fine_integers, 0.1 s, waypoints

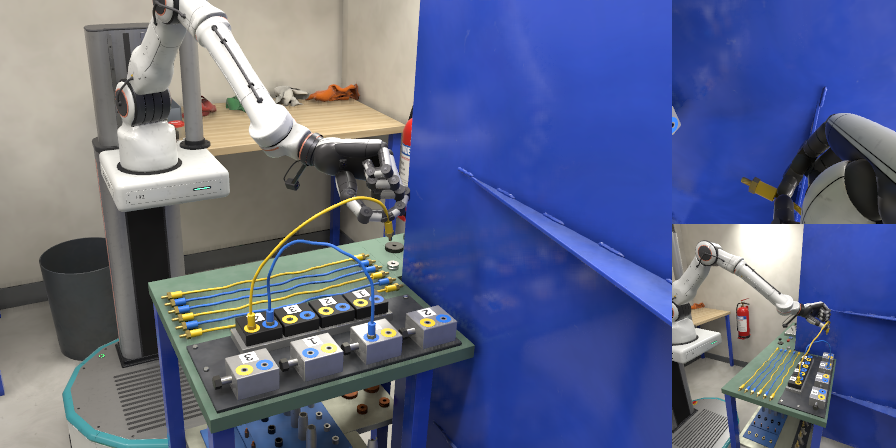R 851 289 287, 87 1 -50, 9 98 18, 0, tips 24 56 155, 27 73 157, 9 64 89, -15 61 79, -31 60 72. Base. Camera 1834 -303 787, -82 40 -41, 43 90 2
85068,28870,28685,2006,20820,1314,0,2407,5587,15452,2686,7347,15677,928,6402,8890,-1462,6054,7939,-3117,5965,7207,0,0,0

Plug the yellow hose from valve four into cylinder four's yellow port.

89540,28949,25685,2023,20572,1219,59,2786,8061,13963,3155,4981,13987,926,6324,8943,-1479,6033,7961,-3026,5899,7284,-17,12,0
